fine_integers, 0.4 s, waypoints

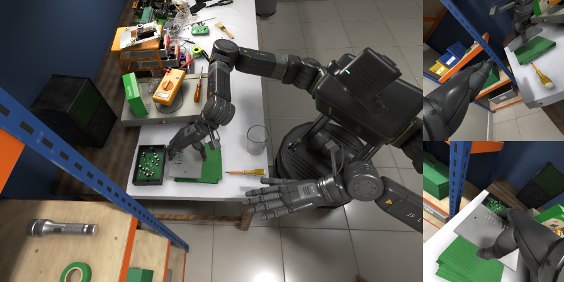R 694 -282 812, 12 8 -99, 78 -63 4, 96, tips 25 -3 124, 19 113 121, 2 105 125, -14 105 121, -28 105 102. L 612 23 855, 24 -19 -95, -75 58 -31, 30, tips 55 -104 74, 27 -144 97, 4 -154 101, -18 -145 98, -39 -121 88. Camera 847 73 1530, -30 -42 -86, -74 67 -7
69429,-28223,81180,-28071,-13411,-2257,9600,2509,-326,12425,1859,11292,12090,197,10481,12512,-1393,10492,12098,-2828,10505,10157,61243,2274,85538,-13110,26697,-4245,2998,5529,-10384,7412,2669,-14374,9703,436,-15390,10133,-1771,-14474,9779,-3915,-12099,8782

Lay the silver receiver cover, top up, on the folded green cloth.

67816,-26701,78522,-28068,-13251,-2335,8147,2219,4283,12007,1759,8886,12694,445,8846,12603,-1322,9857,12241,-2820,10491,10164,61262,2276,85535,-13111,26693,-4247,3040,5531,-10377,7420,2673,-14387,9722,370,-15393,10147,-1763,-14452,9803,-4016,-12302,8478
